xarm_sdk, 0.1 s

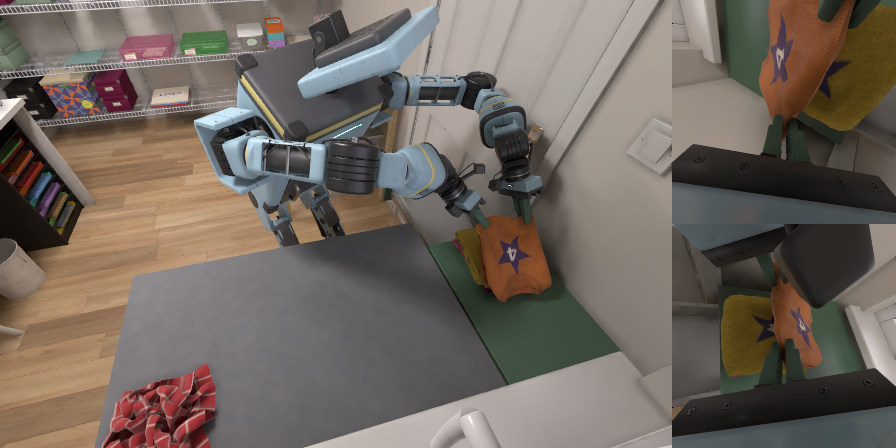R 552 192 929, 67 37 -64, 74 -40 54, 7. L 621 293 932, 57 -5 -82, -74 40 -54, 8. Base. Camera 719 -510 1553, -51 46 -73, 67 74 0
right.set_servo_cartesian([552.2, 192.1, 929.3, 139.9, -32.7, 86.3])
right.set_gripper_position(53)
left.set_servo_cartesian([621.2, 293.2, 931.5, -146.5, 10.7, -111.0])
left.set_gripper_position(59)
base.move(0.0, 0.0, 0.0)

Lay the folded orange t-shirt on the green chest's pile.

right.set_servo_cartesian([539.2, 199.7, 917.3, 138.7, -32.8, 87.4])
right.set_gripper_position(52)
left.set_servo_cartesian([608.1, 299.5, 918.5, -145.6, 11.0, -110.3])
left.set_gripper_position(56)
base.move(-0.1, -0.2, 0.0)
